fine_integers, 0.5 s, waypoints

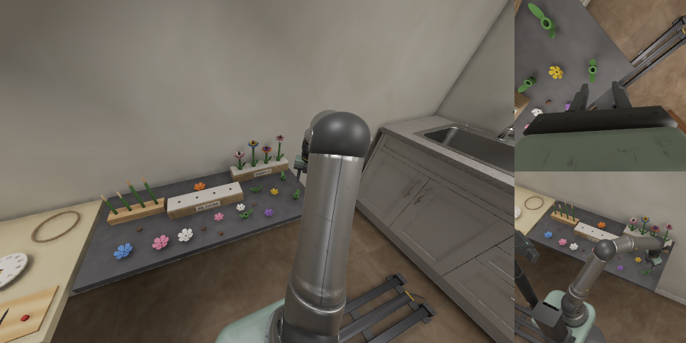R 485 -289 134, -1 0 -100, -64 -77 0, 44. Base. Camera 13 120 666, 73 -27 -63, -35 -94 0
48457,-28894,13382,29529,-10702,-98,4377,0,0,0

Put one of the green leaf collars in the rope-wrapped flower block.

50669,-27620,8694,28705,-12733,-48,4377,0,2,0
